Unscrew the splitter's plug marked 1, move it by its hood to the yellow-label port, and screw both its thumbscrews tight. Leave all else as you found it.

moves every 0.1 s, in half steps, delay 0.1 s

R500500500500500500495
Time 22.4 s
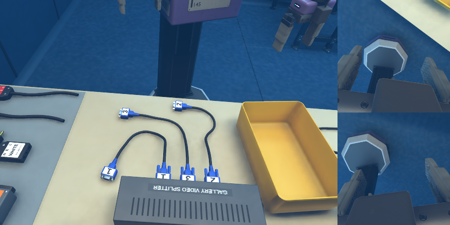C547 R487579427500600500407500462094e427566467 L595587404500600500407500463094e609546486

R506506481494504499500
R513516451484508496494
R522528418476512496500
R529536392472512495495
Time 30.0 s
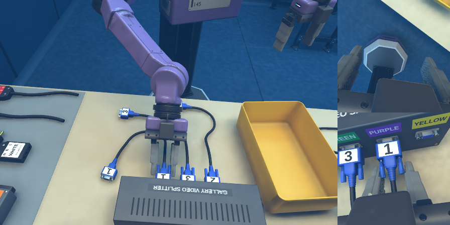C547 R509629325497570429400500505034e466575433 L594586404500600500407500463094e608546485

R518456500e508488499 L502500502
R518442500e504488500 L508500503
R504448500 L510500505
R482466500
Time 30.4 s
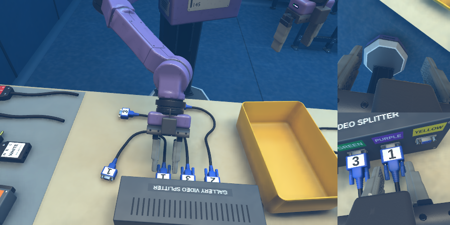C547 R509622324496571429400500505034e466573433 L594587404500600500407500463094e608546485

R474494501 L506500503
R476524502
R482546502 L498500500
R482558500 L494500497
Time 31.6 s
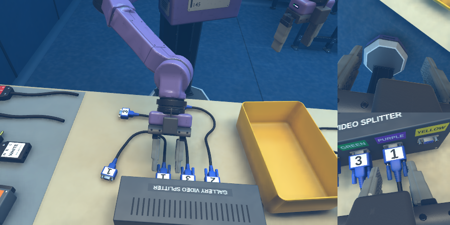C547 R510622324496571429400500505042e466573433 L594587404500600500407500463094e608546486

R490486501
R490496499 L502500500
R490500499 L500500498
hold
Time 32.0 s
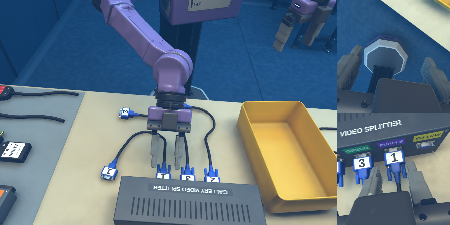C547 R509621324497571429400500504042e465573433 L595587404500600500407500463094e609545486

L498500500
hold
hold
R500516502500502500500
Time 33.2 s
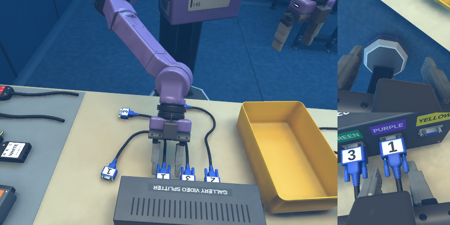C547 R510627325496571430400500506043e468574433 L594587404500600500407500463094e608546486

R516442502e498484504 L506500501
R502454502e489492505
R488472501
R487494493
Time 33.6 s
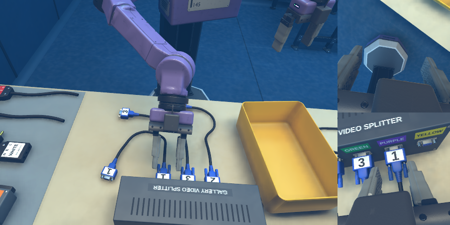C547 R510621325496571429400500505042e466572433 L595586404500600500407500463094e609546486

R488506481
R493514473 L496500498
R493514473
R496512479 L498500500
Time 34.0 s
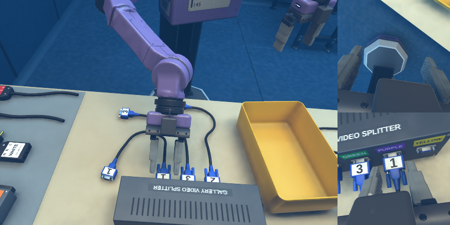C547 R508623321497571429400500505042e469574432 L595586404500600500407500463094e608546486

R497506486
R499502492
hold
R502500498
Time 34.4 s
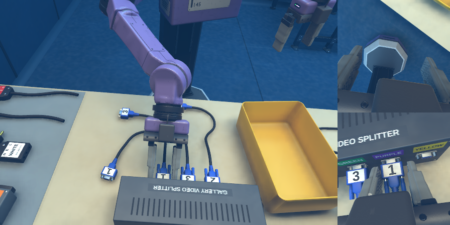C547 R508624319497571429400500505042e471575431 L594587404500600500407500463094e608546486

R504500500500500500478 L502500502
hold
hold
hold
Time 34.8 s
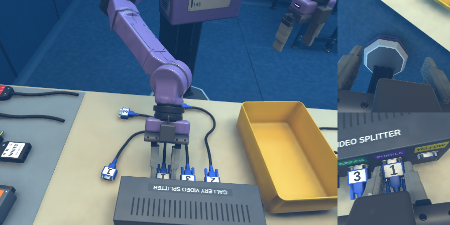C547 R508624319497571429400500505033e471575431 L595587404500600500407500463094e609546486

hold
R499500508
R498500516
R500500524
R501500530
hold
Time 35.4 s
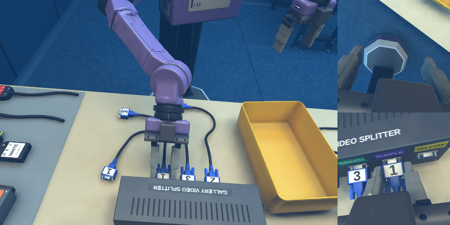C547 R508624321497570428400500505033e468574432 L595587404500600500407500463094e609546486

R501500514
hold
hold
hold
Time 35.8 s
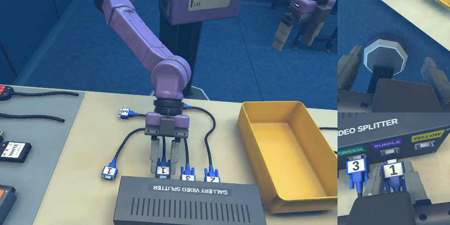C547 R508624322497571429400500505033e467573433 L594587404500600500407500463094e609546486

hold
hold
R500498500
R500498500
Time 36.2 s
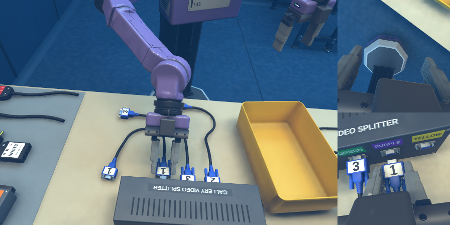C547 R508624323497571429400500505033e467573433 L594587404500600500407500463094e609546486

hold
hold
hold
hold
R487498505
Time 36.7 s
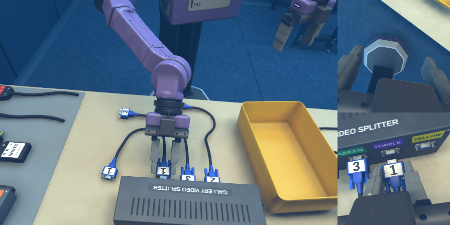C547 R508623323497571429400500505033e467573433 L595587404500600500407500463094e609546486

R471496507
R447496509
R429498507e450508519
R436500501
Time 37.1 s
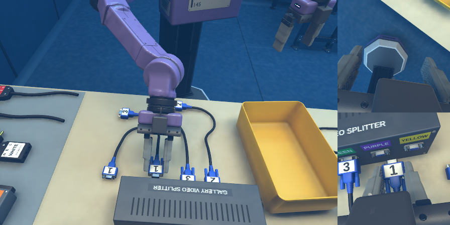C547 R499623324497570429400500505034e461573435 L595587404500600500407500463094e609546486

R454500495
R479498492
R493498491
hold
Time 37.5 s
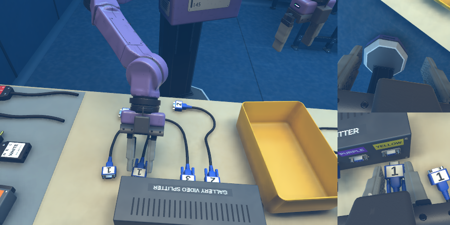C547 R495623323497571429400500505033e459574436 L595587404500600500407500463094e609546486

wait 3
L500500500
R500500500
hold
hold
R498500504508500501500
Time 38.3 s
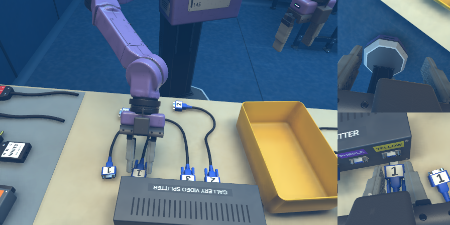C547 R495623322497571429400500505033e459574436 L594587404500600500407500463094e608546486

R497498508516500500500
R497498506516500500500
R500498502
R500498498
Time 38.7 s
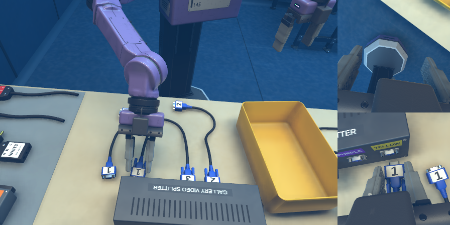C547 R494623323497576435400500505033e461574435 L594587404500600500407500463094e608546486

hold
hold
hold
R502492500486494499500
R504484500476488498500
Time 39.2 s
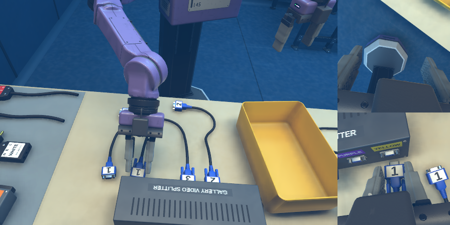C547 R494623323497575434400500504033e461574435 L595587404500600500407500463094e608546486

R502482500474486497500
R502486498482490498500
R502492498
R504496498496498500500
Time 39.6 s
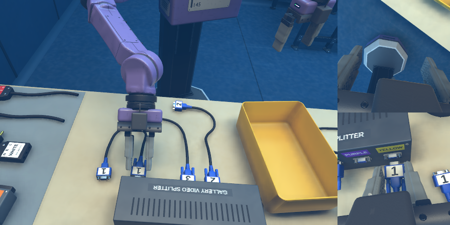C547 R494620323502566425400501498033e455574438 L594587404500600500407500463094e608546486

hold
hold
hold
R498500496
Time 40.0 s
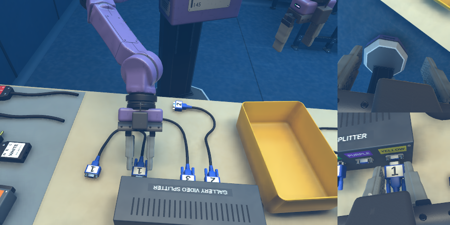C547 R495620322503566425400501497033e455574438 L594587404500600500407500463094e608546486

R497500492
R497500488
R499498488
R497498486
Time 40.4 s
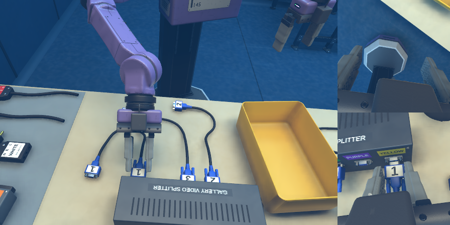C547 R495620321503566425400501497033e456574437 L595587404500600500407500463094e608546486

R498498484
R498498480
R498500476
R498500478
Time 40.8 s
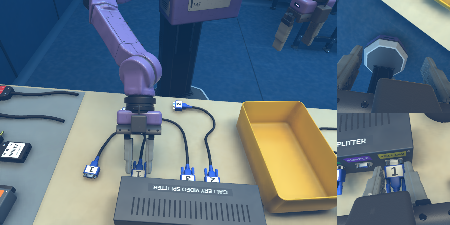C547 R494620320503567426400501497033e459575436 L594586405500600500407500463094e608546486

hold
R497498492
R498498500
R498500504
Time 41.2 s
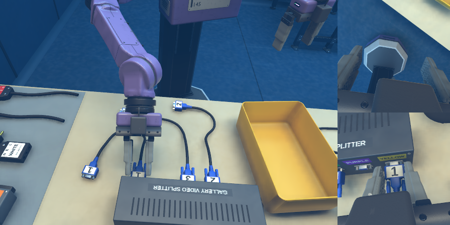C547 R494620319503567426400501497033e459574436 L594586404500600500407500463094e608546486

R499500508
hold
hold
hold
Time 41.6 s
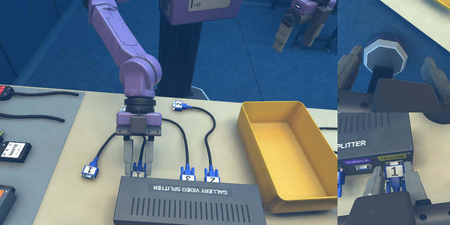C547 R494620319503565424400502498033e457574437 L595587404500600500407500463094e609546486

R502498504502500500510
R500500504502500500507
R499506514508508503500
R500512522514514503500
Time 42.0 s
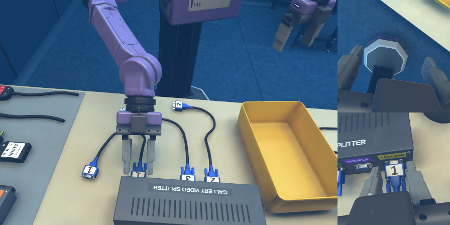C547 R494620320502567425400501499040e458574437 L594587404500600500407500463094e608546486

R503510528512514503500e498500502
R505502529508508501494e489500505
R512498521
R519500510500500500500
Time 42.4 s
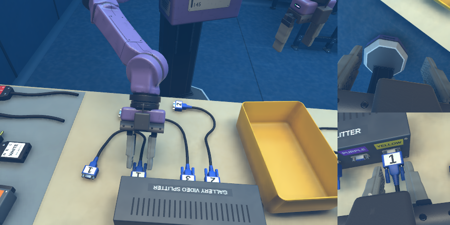C547 R495621325497571429400500505034e457574437 L594587404500600500407500463094e608546486

R520514502
R518528500
R516546500
R514552499 L504502498
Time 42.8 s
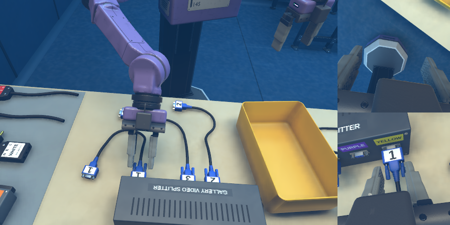C547 R495624325495570429400499506035e458574437 L594586404500600500407500463094e608546486

R496542500 L506502499
R478522502
R474492501
R478468502 L500500500
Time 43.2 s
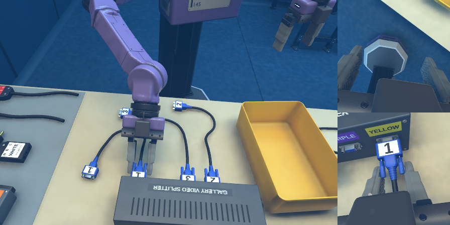C547 R494628325497570429400500504035e456575437 L596587404500600500407500462094e609545486

R482452498 L494498499
R484444498500502500500 L492498499
R504456500 L492498501
R524476500e517496492
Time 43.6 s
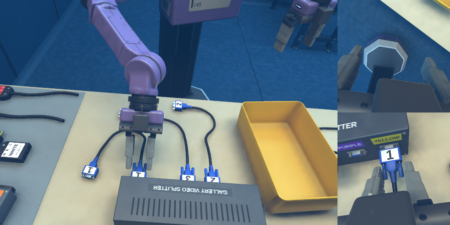C547 R494621325497571430400500504034e456573438 L595587404500600500407500463094e608546486

R526508501
R522534500 L500500500
R518550498 L506500499
R514554497 L508500501
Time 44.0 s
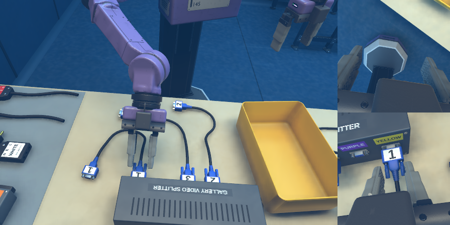C547 R495626325495570429400499506035e458574437 L593586404500600500407500463094e608546485

R494542499 L508500501
R474522499 L506502501
R472492501
R476464500
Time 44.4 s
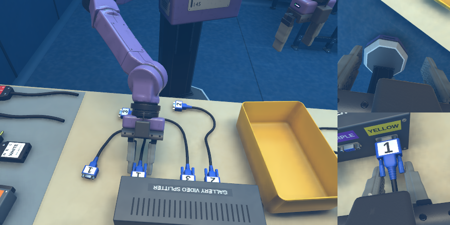C547 R494629325497571429400499504034e456575437 L595587404500600500407500463094e609545486

R480450500 L496498500
R484444500e489492507 L492498499
R504458500e502496500
R524476500e517496492 L492498501
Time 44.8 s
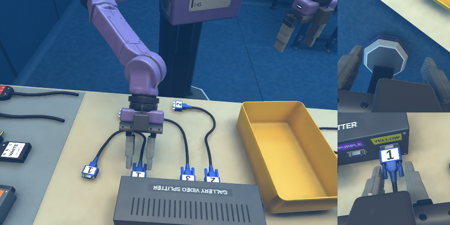C547 R494622325498571430400500503034e456574437 L595587404500600500407500462094e608546486

R528506501
R524532500 L500500500
R518552498 L506502501
R515554495 L508502499
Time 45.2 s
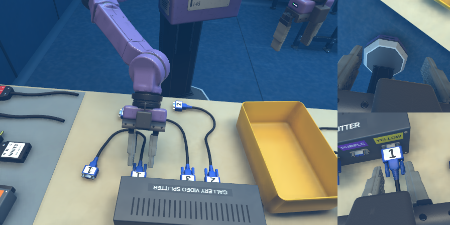C547 R495626326495570429400499506035e457574437 L593586404500600500407500463094e608546485

R494542497 L508500501
R474522499500496498500
R472492499
R476466502
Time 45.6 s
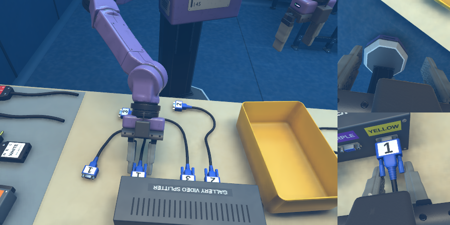C547 R494629325497571429400499504035e456575437 L596587404500600500407500462094e609545486

R478448500 L494500499
R484444502
R506456501500504500500 L492498501
R528476501e521496490
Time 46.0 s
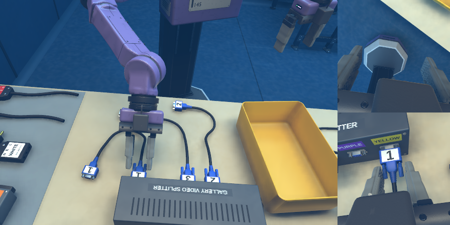C547 R494622325498571430400500503034e456573438 L595587404500600500407500462094e609546486

R530506501
R524534500
R518554498 L506502499
R513566495
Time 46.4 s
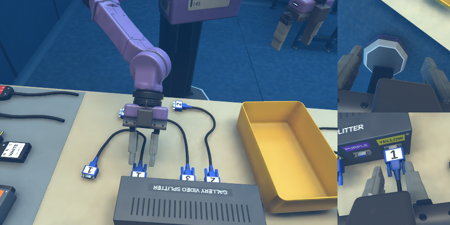C547 R496621326495570428400499506034e458573437 L594586405500600500407500463094e608546485

R485566490 L505506492
R457558488
R453542487
R457524488
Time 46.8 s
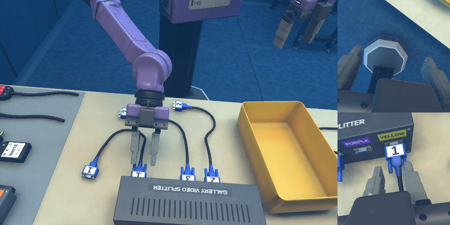C547 R496622327496568427400499504032e456574437 L596586406500600499407499462094e609545486

R461504486 L490506483
R469488485 L487504485
R505478490e511496495 L491500493
R531482495 L496496502
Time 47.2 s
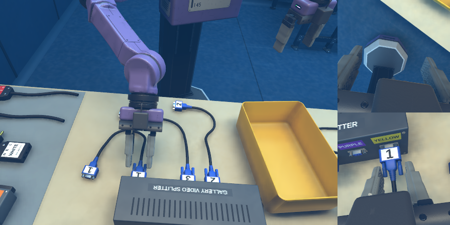C547 R494621325497571430400500504034e455573438 L595587404500600500407500463094e608546486

R534504499
R528532499 L498500502
R521552496 L506502499
R511566495 L508504497
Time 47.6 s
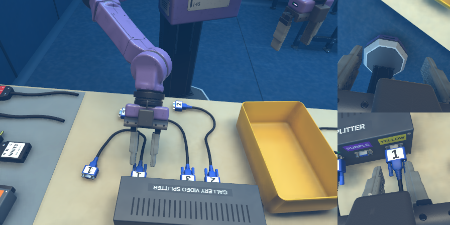C547 R497622326495569428400499506035e458573437 L594586405500600499407500463094e608546485

R481564492502498498500 L507506493
R453562491
R449546491
R451526489 L494508483
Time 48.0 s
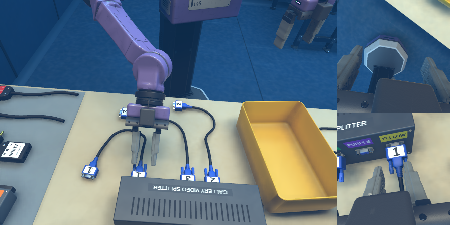C547 R497622327497567426400499503032e456574437 L597586406499600499407499462094e609545486

R455508487
R459492488508504499508e491500505 L481502486
R487482489
R504484496
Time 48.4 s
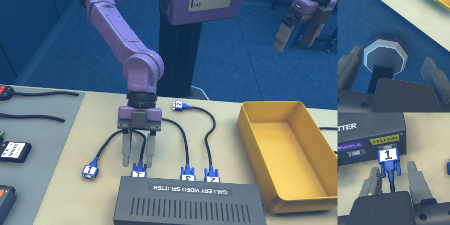C547 R493622325498571429400501503041e454573438 L595587403500600500407500463094e608546486

R508488499
R506496501 L498498502
R508502497500500500500 L502502500
R508502497
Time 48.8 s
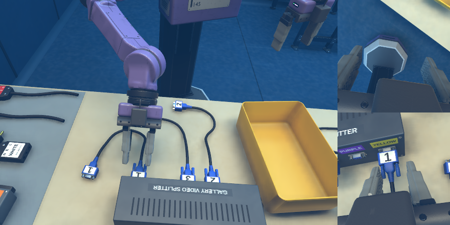C547 R493620326496571429400500505039e456573438 L593586404500600500407500463094e608546485

R510500499 L508502503
hold
R502500500
L498500500
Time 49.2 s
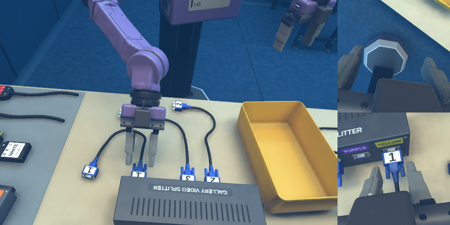C547 R495620325497571429400500505040e457573437 L595587404500600500407500463094e609545486

R498506500
R498512500500500500494 L498500500
R512512501
R526510501
